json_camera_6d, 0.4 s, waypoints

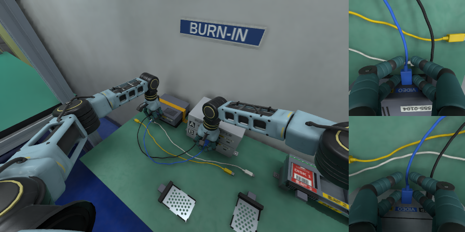R 138 135 612, -2 73 68, -86 -35 36, 8, tips 19 -13 130, 19 11 130, -19 17 131, -19 -17 131. L -114 9 743, -1 73 68, -79 -43 44, 8, tips 19 13 130, 19 -11 130, -19 -18 131, -19 17 130. Base. Camera 576, 0 -72 -70
{"right": {"position": [0.138, 0.135, 0.612], "rotation": [-0.503, 0.582, -0.640, -0.864, -0.351, 0.360], "gripper": 0.008, "thumb": [0.019, -0.013, 0.130], "index": [0.019, 0.011, 0.130], "middle": [-0.019, 0.017, 0.131], "ring": [-0.019, -0.017, 0.131]}, "left": {"position": [-0.114, 0.009, 0.743], "rotation": [-0.617, 0.533, -0.579, -0.787, -0.429, 0.443], "gripper": 0.008, "thumb": [0.019, 0.013, 0.130], "index": [0.019, -0.011, 0.130], "middle": [-0.019, -0.018, 0.131], "ring": [-0.019, 0.017, 0.130]}, "base": [0.000, 0.000, 0.000]}

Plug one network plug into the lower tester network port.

{"right": {"position": [0.137, 0.132, 0.607], "rotation": [-0.525, 0.572, -0.630, -0.851, -0.366, 0.377], "gripper": 0.026, "thumb": [0.019, -0.022, 0.131], "index": [0.019, 0.021, 0.131], "middle": [-0.019, 0.021, 0.131], "ring": [-0.019, -0.021, 0.132]}, "left": {"position": [-0.113, 0.006, 0.737], "rotation": [-0.597, 0.541, -0.593, -0.802, -0.414, 0.430], "gripper": 0.028, "thumb": [0.019, 0.022, 0.131], "index": [0.019, -0.022, 0.131], "middle": [-0.019, -0.021, 0.131], "ring": [-0.019, 0.021, 0.131]}, "base": [0.000, 0.000, 0.000]}
